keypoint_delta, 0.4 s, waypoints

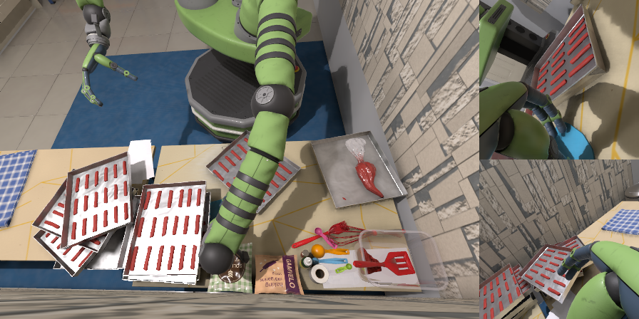R -455 528 584, 56 59 -58, -75 6 -66, 118, tips 15 -28 141, 23 110 144, 6 110 144. L -135 767 221, -38 89 24, -39 8 -92, 57, tips 15 -5 146, 23 -76 144, 6 -76 144. Camera 1117, -8 87 49, 100 9 0

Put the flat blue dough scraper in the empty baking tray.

R500500500500500500500500500 L508505524504501480486499496t501500500i500500501m500499501
